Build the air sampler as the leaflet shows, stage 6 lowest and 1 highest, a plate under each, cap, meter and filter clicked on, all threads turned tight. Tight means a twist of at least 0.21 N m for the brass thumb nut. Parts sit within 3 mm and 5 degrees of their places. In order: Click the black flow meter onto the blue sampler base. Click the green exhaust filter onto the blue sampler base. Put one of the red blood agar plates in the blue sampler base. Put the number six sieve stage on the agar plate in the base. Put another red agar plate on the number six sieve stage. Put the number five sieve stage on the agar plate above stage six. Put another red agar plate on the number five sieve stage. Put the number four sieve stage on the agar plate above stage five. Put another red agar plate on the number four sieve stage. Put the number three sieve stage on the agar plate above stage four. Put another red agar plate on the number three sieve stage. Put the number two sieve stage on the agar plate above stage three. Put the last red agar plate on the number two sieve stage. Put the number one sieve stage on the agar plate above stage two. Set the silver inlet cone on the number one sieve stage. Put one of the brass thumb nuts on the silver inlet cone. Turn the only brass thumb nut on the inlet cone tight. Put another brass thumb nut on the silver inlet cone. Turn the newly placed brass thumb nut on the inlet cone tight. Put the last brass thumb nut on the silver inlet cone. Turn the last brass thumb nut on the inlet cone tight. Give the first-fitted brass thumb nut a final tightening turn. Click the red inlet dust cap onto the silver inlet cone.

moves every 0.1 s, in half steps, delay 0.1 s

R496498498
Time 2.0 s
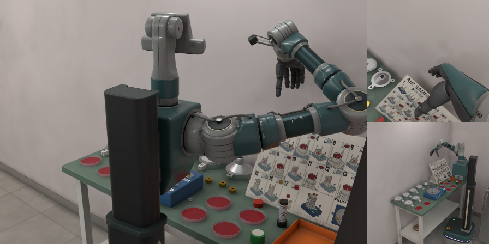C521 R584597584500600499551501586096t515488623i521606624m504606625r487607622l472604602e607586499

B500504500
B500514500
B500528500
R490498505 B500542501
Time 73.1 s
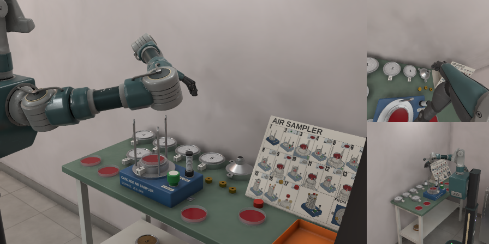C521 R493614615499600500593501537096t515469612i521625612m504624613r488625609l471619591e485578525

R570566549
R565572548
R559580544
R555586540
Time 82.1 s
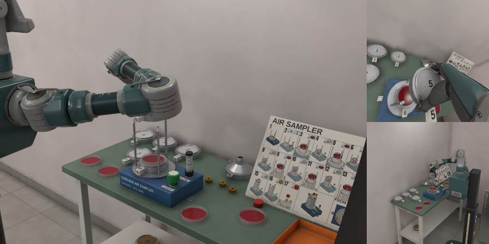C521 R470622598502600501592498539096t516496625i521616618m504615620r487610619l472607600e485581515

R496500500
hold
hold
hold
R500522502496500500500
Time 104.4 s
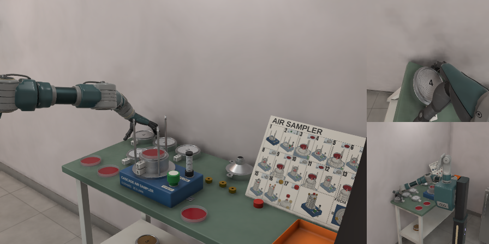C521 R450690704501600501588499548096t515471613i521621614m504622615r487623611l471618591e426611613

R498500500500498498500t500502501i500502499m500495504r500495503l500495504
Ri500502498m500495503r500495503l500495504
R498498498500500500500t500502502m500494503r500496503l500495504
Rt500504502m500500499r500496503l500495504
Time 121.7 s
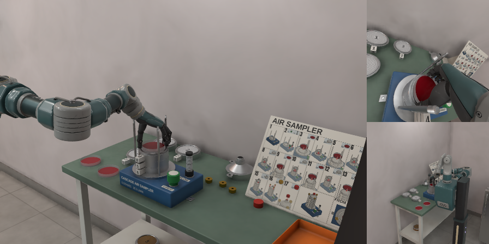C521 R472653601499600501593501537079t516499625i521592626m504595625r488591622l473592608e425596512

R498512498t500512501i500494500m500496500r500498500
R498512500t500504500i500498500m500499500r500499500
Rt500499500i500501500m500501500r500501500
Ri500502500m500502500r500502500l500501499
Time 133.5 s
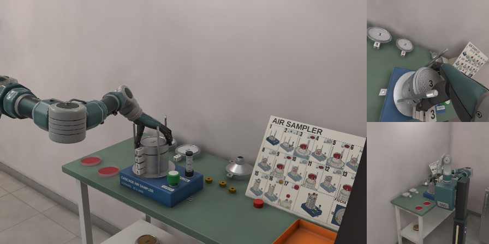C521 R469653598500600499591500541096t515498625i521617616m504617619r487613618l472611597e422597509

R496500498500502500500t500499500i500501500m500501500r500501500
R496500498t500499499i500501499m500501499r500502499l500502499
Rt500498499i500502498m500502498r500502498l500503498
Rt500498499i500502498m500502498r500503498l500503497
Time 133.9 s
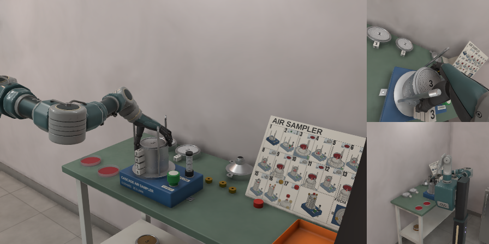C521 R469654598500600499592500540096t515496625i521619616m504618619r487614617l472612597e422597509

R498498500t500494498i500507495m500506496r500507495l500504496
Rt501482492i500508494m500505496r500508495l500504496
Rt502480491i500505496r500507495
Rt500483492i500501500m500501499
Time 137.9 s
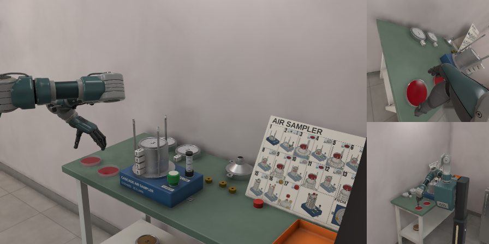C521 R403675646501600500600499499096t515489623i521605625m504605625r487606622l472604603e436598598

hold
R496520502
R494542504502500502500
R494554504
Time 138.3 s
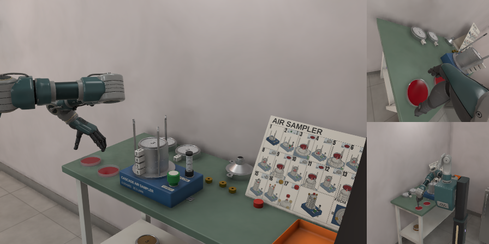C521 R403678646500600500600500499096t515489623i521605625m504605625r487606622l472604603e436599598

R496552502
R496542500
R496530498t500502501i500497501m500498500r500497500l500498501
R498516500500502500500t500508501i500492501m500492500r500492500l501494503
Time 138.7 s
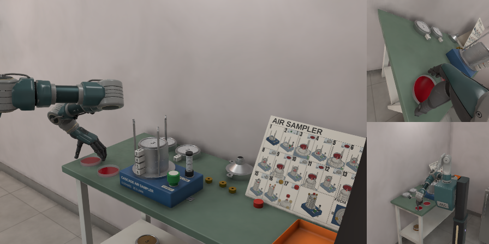C521 R402687647500600500600500499096t515489623i521605625m504605625r487606622l472604603e435605600

Rt500511501i500488501m500488500r500488500l501493504
Rt500506500i500496500r500495500
R498498498500498498500t499504500i500497500m500495500r500495500l500499501
Rt499503501i500501500m500501500r500496500l500496502
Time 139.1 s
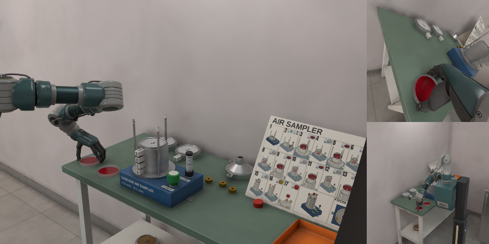C521 R402689647499600500600501499083t516497624i521595626m504595625r487596622l473596607e434606600

R498498500500500500500t500511502i500496501m500499500
Rt501518502i500493501m500497500
Rt501517501i500492501m500494500r500497500
hold
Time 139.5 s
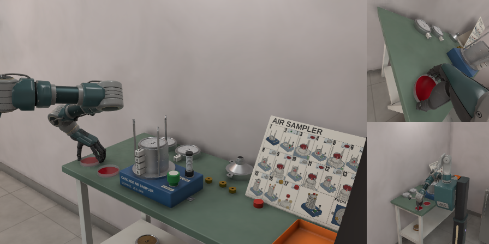C521 R402689647500600500600500499080t516501625i521595626m504597625r487593622l473593608e434606600

hold
R500476496
R505450492t499514501r500496500
R523428482
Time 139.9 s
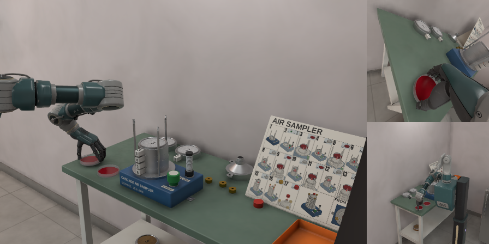C521 R403686646500600500600500499080t516501625i521594626m504597625r487592621l473593608e435605600

R538418471
R550414464
R551414462
R553416462
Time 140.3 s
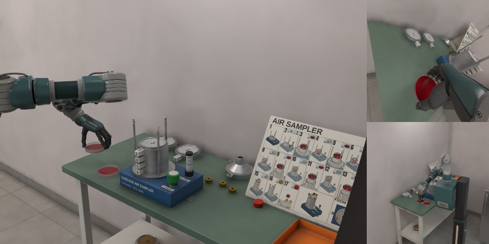C521 R412669640500600501600500499080t516500625i521594626m504596625r487592621l473593608e440595588

R555418462
R555420460
R557420458
R557422458500494498500
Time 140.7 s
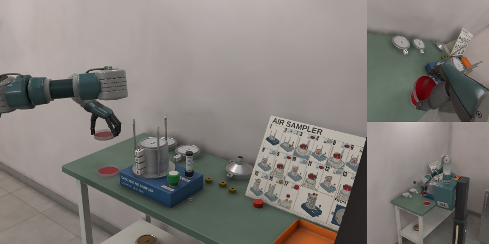C521 R424652632499600501600501499080t516500625i521594626m504596625r487592621l473593608e443587568

R559422458500488498500
R559424458500484498500t498515500r501497500
R561424458500484500500
R563426455500484500500
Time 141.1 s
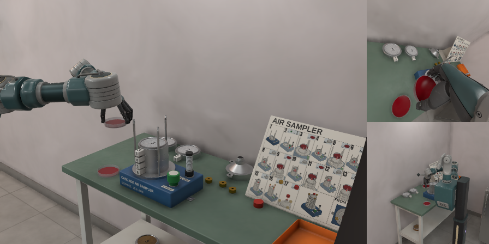C521 R435638624500600501600500506080t516500625i521594626m504596625r487592621l473593608e441585546

R563428455500484498500
R565432453500484498500
R567434451498484498500
R571440449498484498500
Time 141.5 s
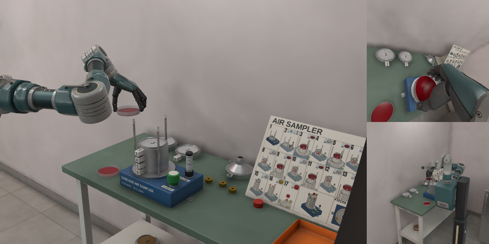C521 R451621614499600501598500519080t515500625i521594626m504596625r488592621l473593608e435589529

R573452449500484500500
R575482449500484500500
R569512451500484498500e471534460
R544538467500486498500e476532466
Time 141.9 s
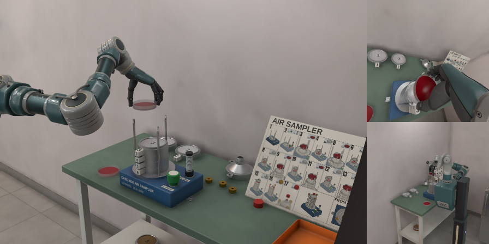C521 R465614605499600501596501529080t515500625i521594626m504596625r488592621l473593608e430593519

R517546485500490498500e480526475
R502532498
R496510500500498498500
hold
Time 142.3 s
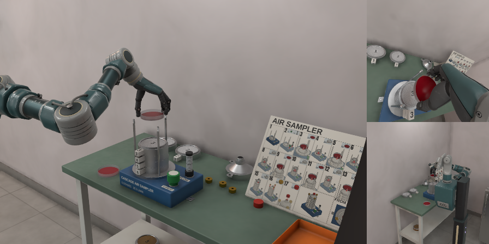C521 R471622600500600500593500536080t515500625i521594626m504596625r488592621l473593608e427598514

hold
R498526502500500502500
R498558506502500502500t500515501i498493500m501494500
R498582506
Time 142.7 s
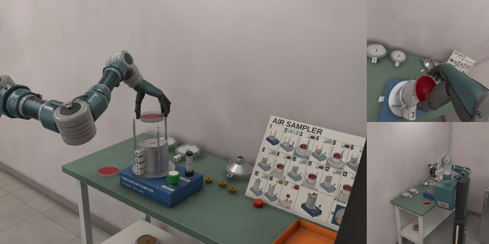C521 R471626600499600500593501537080t515500625i521594626m504596625r488592621l473593608e426598514

R496590502
R496578500
R498558500
R498530500
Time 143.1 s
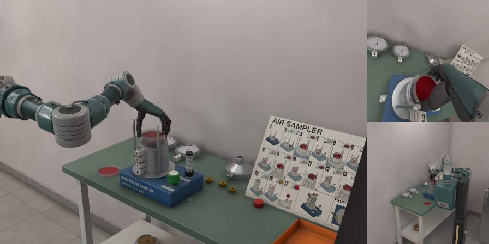C521 R471643601499600501593501537080t515500625i520594626m504596625r488592621l473593608e424599512

hold
hold
hold
R496506498e498508500
R496514496500500502500t500511501i500495501m500496500r500498501
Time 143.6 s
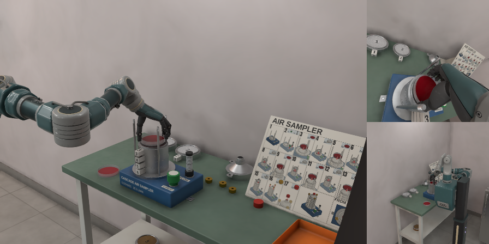C521 R471645601499600501593500537080t515500625i520594626m504596625r488592621l473593608e424599511

R498510496t500504500i500498500m500499500r500499500
Rt500499500i500501500m500501500r500501500
Rt500499500i500501500r500501500l500501499
Rt500499500i500502500m500502500r500502500l500502499
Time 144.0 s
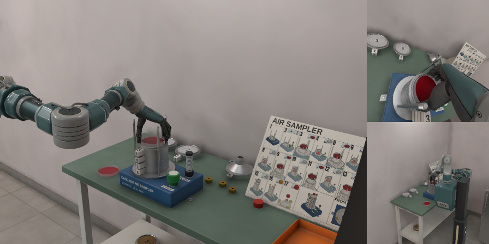C521 R471647601498600502593501537081t515499625i521594626m504596625r487592622l473593608e424600511

Rt500498500i500503500m500503500r500503500l500503499
Rt500494500i500507500m500507501r500507500l500507497
Rt500493499i500507499m500508500r500510500l500508496
Rm500507500
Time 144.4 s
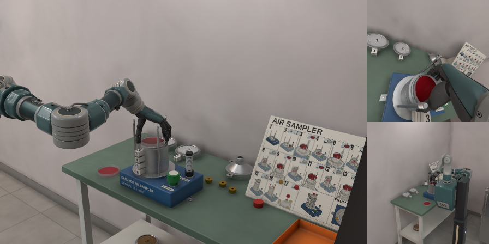C521 R471647600498600501593501537089t515496625i521599626m504600625r487596622l472597606e424600511

Rm500502500
Rm500499500
Rl499502499
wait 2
R496468500
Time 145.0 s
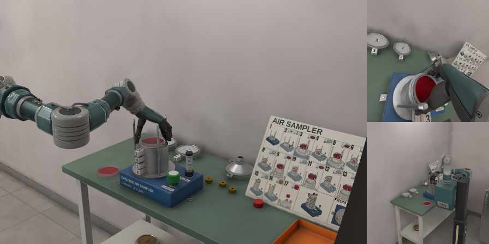C521 R471648601498600501593501537096t515491624i521599626m504604625r487604622l472601604e424600511

R496434500
R496406500
R496396498
R498408498
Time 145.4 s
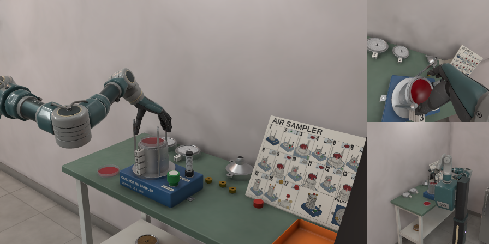C521 R471636601498600501593501537096t515490624i521599626m504604625r487604622l472602604e425599512

R498434500
R498466500
R496486500
hold
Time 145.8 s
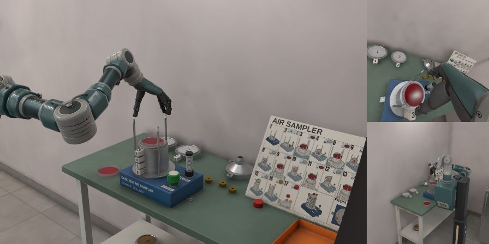C521 R471622601498600501593501537096t515490624i521599626m504604625r487604622l472602604e427598514

hold
hold
R498500498
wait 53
R498498498
hold
hold
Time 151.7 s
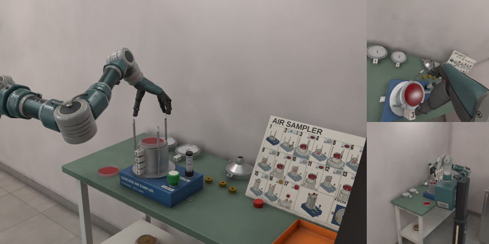C521 R471622600498600501593501537096t515490624i521599626m504604625r487604622l472602604e427598514

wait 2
R496494500
R496482500e500484498
R496464500e500470500
R496454500e500464502
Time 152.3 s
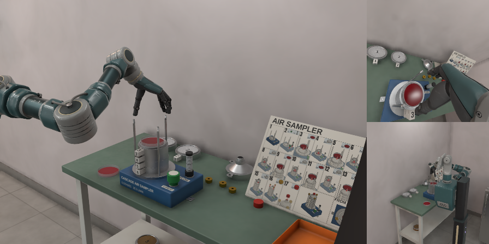C521 R471620600498600501593501537096t515490624i521599626m504604625r487604622l472602604e427596514

R496458498e500464500
R498460498e498464498
R498462498e498464498
R498462500e498462498
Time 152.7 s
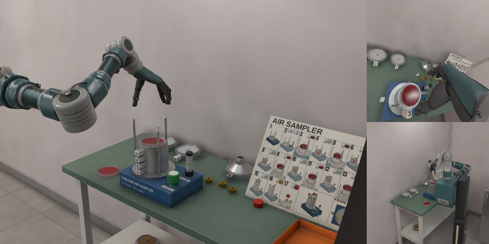C521 R471611600498600501593501537096t515490624i521599626m504604625r487604622l472602604e427589514

R496466500e498460496
R496476500e496468496
R496490498
hold
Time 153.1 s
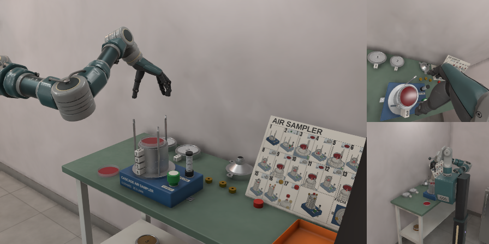C521 R471605600498600501593501537096t515490624i521599626m504604625r487604622l472602604e427581514

hold
hold
hold
R505514518t500496499i500508498m500503500r500504499l500504498
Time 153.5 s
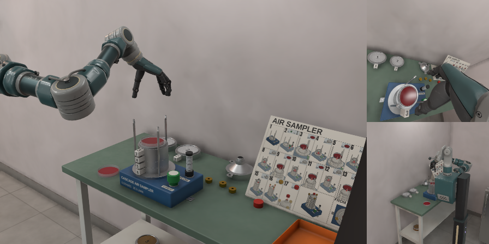C521 R471605600498600501593501537096t515490624i521599626m504604625r487604622l472602604e427580514

R517534537t500491496i501515494m500509497r500510496l500509494
R526562552498500498500t500487493i500518491m500514493r500514493l500513490
R528580560t500484491i500521488m500516490r500515491l499515487
R528588562t498487492i500515489m500511492
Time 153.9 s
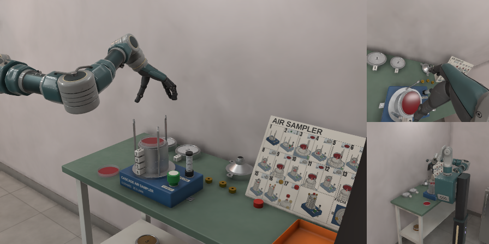C521 R476614608498600500593501537096t515479619i521611622m504615621r487615617l472612597e430578518

R528590562t497492495m500508494r500508494l499506494
R526590560502500498500i500504495
R528588562t500498498e527490566
R528588562t502499498i500501499e527490574
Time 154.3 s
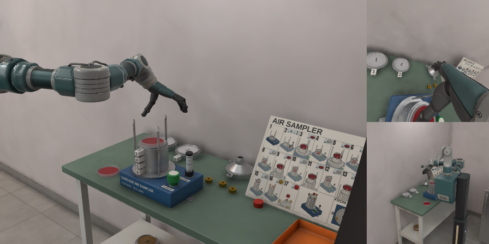C521 R481631620499600500593501537096t513470613i521624613m504624614r487625610l471620589e436575530

R531586564500500496500t502499499e526498582
R531586564
R531584568
R533582568
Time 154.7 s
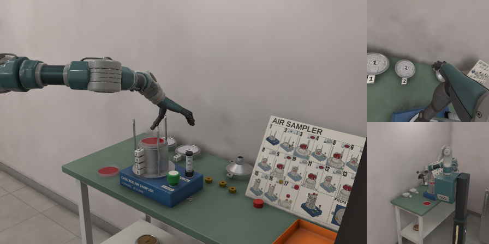C521 R488650633500600500593500537096t515469612i521624612m504625613r487626609l471620588e441575548

R533580570502500498500
R535574574
R535568576
R531550568
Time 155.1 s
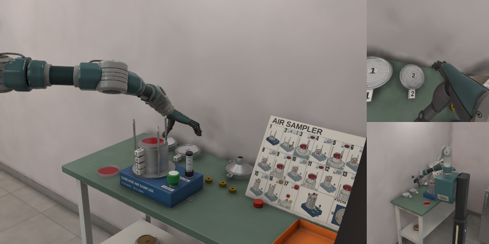C521 R496667648500600500593500537096t515469612i521625612m504625613r487626609l471620588e443581569

R524534554
R514514531502500496500
hold
hold
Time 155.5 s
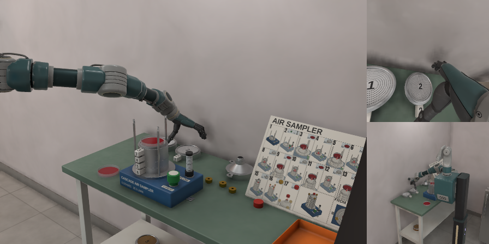C521 R501675660501600500593499537096t515469612i521625612m504625613r487626609l471620588e440589585

hold
hold
hold
R494520502
R492542505
